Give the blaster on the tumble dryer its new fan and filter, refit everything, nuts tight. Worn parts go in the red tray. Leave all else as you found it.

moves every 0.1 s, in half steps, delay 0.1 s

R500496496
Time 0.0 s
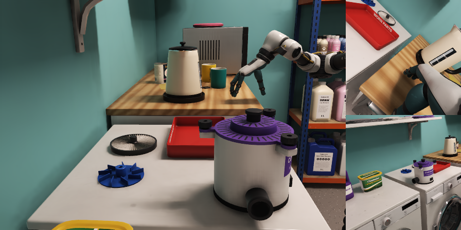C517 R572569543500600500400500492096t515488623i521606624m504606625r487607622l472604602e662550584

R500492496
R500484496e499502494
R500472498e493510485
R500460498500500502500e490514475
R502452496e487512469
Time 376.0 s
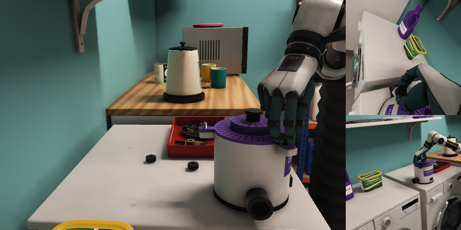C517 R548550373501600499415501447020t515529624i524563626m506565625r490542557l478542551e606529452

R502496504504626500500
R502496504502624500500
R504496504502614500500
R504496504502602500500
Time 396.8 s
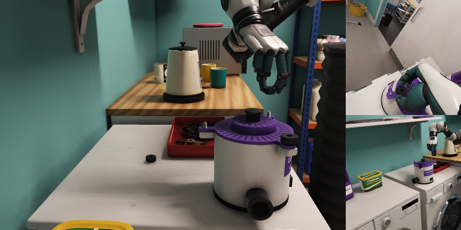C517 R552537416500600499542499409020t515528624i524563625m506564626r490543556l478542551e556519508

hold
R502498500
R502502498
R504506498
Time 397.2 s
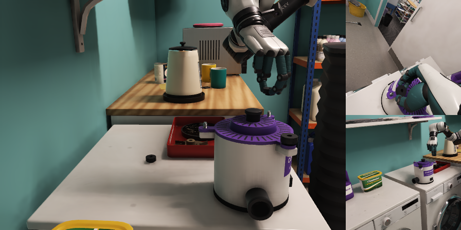C517 R551538416500600499542499409020t515528624i524563625m506564625r490543556l478542551e556519508

R506508499
R506508499
R504508498
R502510500
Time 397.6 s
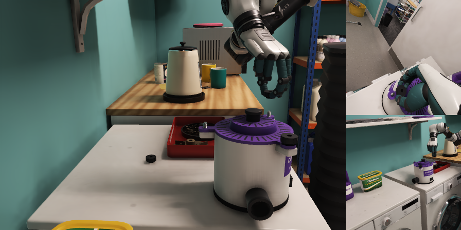C517 R552540415500600499542499409020t515528624i524563625m506564625r490543556l478542551e558521508

R502510500
R504510500
R504508498
R504508498
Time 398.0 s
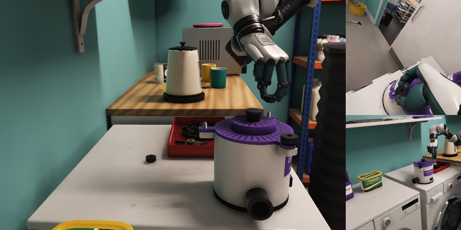C517 R552542416500600499542499409020t515528624i524563625m506564625r490543556l478542551e559522508

R502508498
R502510500
R502510500
R502508500
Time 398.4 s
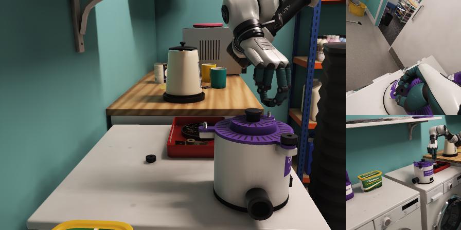C517 R552544416500600499542499409020t515528624i524563625m506564625r490543556l478542551e560523508

R502508500
R502508500
R504510500
R504510498
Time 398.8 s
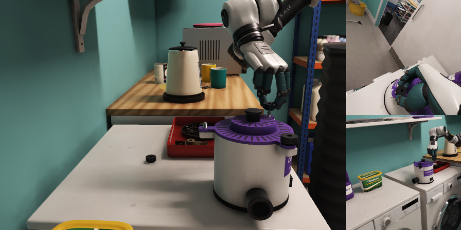C517 R552546416500600499542499409020t515528624i524563625m506564625r490543556l478542551e561524509

R504510498
R502508498
R502508500
R502508500
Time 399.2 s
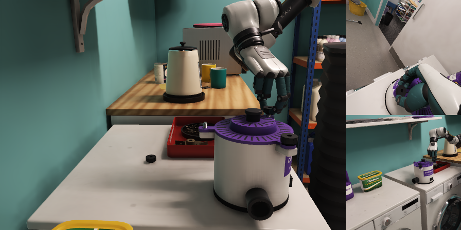C517 R552549415500600499542499409020t515528624i524563625m506564625r490543556l478542551e562526509

hold
R502496500
hold
hold
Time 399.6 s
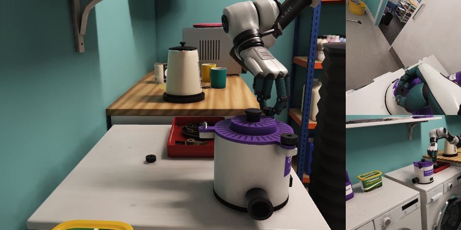C517 R552549415500600499542499409020t515528624i524563625m506564625r490543556l478542551e562526509

hold
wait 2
R502498500502530502500
R502498500502560502500
R504498500502588502500
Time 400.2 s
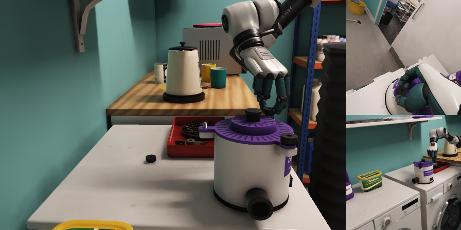C517 R552549415500600500531500405020t515528624i524563625m506564625r490543556l478542551e564528510

R502498500500598500500
R502498500500602500500
R502498500500604502500
R502498500502606502500
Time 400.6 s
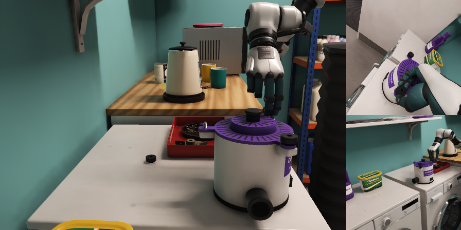C517 R552549415500600500469500405020t515529624i524563626m506564625r490543556l478542551e585541502

R502498500502608502500
R502498500502608500500
R502498500502614500500
R502498500502618502500
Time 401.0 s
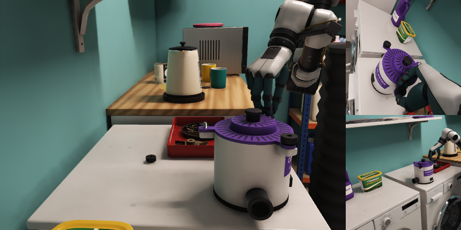C517 R552549415500600499414500449020t515529624i524563626m506564625r490543556l478542551e609545482

R502498500502610502500
R504498500502592502500t501511497i499494498m499494498
R502498502502558500500t500504499i500498499m500497499
Rt500499500i500501500m500501500
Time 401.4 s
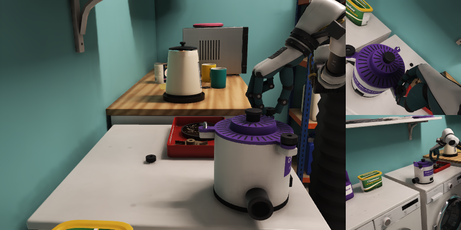C517 R552549415499600500401499514021t515528624i525563625m506565626r490543556l478542551e614541469

R502498502502486500500t500497500i500503500m500503500
R504498502500454500500t500496500i500505500m500505500
R504498502500420500500t500492500i499510500m500508500r500499502l500499501
R502496502500394500500t500495500i499507500m500506500r500498506l501498505
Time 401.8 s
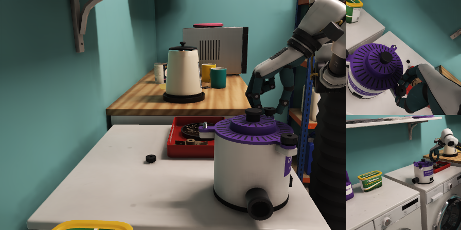C517 R552549415500600501400500501029t515524624i525568625m506569626r490543556l478542551e614543474

R502496500500384500500r500499504l500499504
R502496500500386500500r501497504l501498504
R502496500500390500500r501498504l501499504
R502496500500392500500l501499504
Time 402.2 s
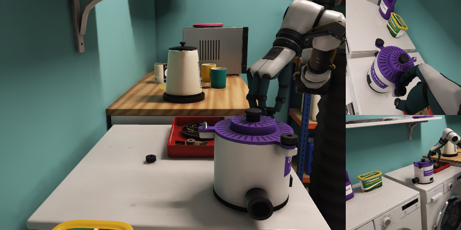C517 R552549416499600501425500433038t515520624i524574625m506574626r490540562l478539556e599545491

R504496498498396498500r500500502
R504496498498396498500r499501501
R504496500500394498500r499501501
R502496500500392498500r500501501
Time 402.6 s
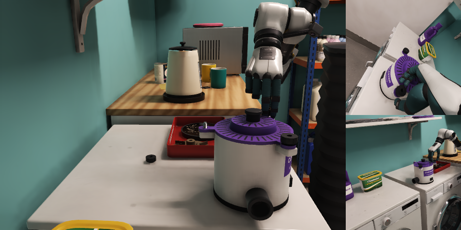C517 R552549416498600501486500401038t515520624i524574625m506574626r490540565l479539559e573534508

R502494498500388496500t500502500i500498500m500497500
R502494496500382496500t500505500i500495500m500494500r500500501
R500494496500378498500i500495500
R502496498498392498500t500504500i500495500m500494500
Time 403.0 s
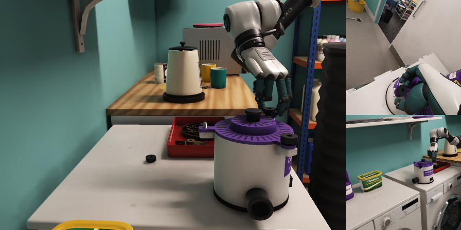C517 R552549416499600501557502418032t515523624i524570625m506569626r490540566l479539559e562526501

R502494498498412498500t500504500i500495500m500494500
R502496500500446498500t500504500i500495500m500494500
Rt500499500i500495500m500497500
Ri500495500m500500499
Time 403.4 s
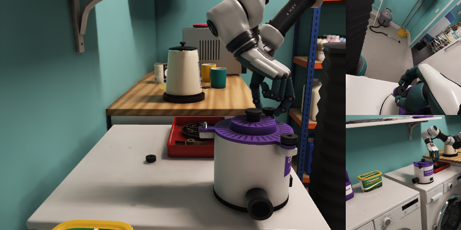C517 R552549415500600500590500457023t516526625i524565626m506564626r490540566l479539559e563525489

Rt499505499i500498499m500496498
Rt500511498i499496499m500494498r500501498l500501498
R502496502500506500500t500512498i499496498m500493498r500500497l501500497
R502496500500528502500i499495499r500500497l501500497
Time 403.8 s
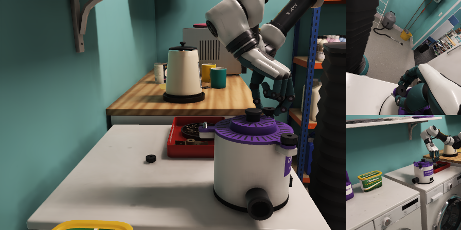C517 R552549415500600500590500457022t516527624i524563626m506563626r490540564l479539558e563525489

R502496500500556502500i499495498r500500497l501500497
R502498502500588502500m500493497r500500497
R502498502500610500500r500500497l500500498
R502498502500620500500t501511497i499494498m500492497r500500497l500500498
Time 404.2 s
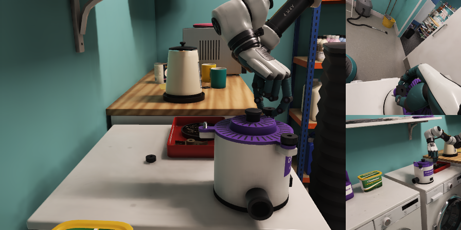C517 R552549415499600501557501418021t515528625i524563625m507564626r490540561l479539555e562526504

R502498500498618500500t502512496i499493498m499490496l500500498
R504498500498614502500t502513496i499492498r500501498l500501498
R504498500498610502500r500501498
R502496500500606502500l500501499
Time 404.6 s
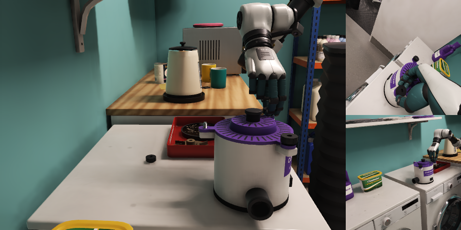C517 R552549415500600500486500401020t515528624i524563625m506564626r490541558l479540552e575536508

R502496500502606502500t502513497r499501499l500501499
R502498500502606500500
R504498500502608500500
R504498502502610500500t502514496i498493498r500501499l500501499
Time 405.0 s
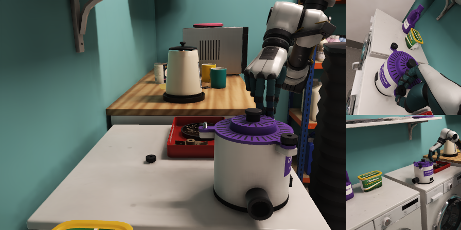C517 R552549415500600499426500433021t516527624i524563625m506563625r490541557l478541551e601545490

R504498502504614500500
R504498500504616500500
R504496500502602502500
R506496501502578502500t500509498i499495499m500494498r500501500
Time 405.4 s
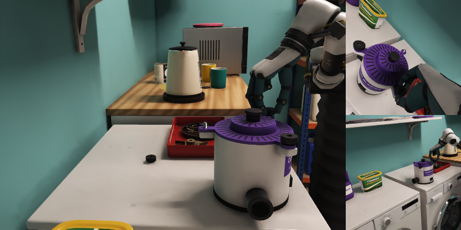C517 R552549415500600500400500500020t516528624i524563625m506563625r490542556l478542550e614542473

R504496500500546502500t500503499i500499499m500498499
R504496500500516500500t500499500i500501500m500501500r500499500
R504496502500480500500t501497500i500503500m500503500r500499500
R504498502502450498500t501495500i500505500m500505500
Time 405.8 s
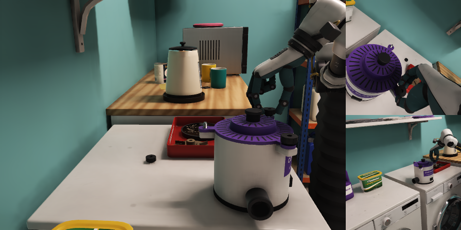C517 R552549415499600500401499516025t516526624i524565625m506565626r490542556l478542550e614541470

R504498502502416500500t500493500i500509500m500509499r500499504l501498502
R502498500500394500500t499496500i500507500l501498505
R502496500500382500500i500504500m500504500r500499507l500499504
R502494502500386500500l500499505
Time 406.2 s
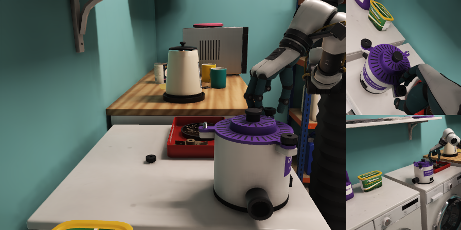C517 R552549415500600501411500454038t516520624i524573625m506574625r490541561l478540554e609545482

R502496500500392500500r500500504l500499504
R504496500500392500500r500500502l501499504
R504496498500394498500r500500502
R504496500500394498500
